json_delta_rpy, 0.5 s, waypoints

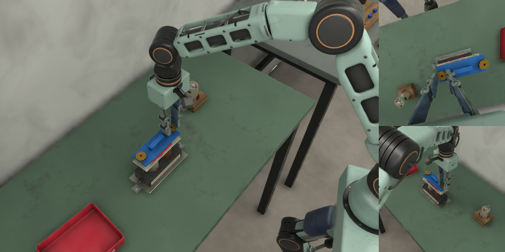R 581 -78 1010, 0 0 -100, 37 93 0, 25. Base. Camera 333 531 1841, 19 -59 -79, -95 -31 1

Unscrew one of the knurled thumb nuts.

{"arm": {"position": {"x": -0.3, "y": 1.0, "z": -1.0}, "rotation": {"roll": 0.0, "pitch": 0.0, "yaw": 0.9}, "grip": 0.29}, "base": {"forward": -0.1, "left": 0.0, "turn_left": 0.0}}
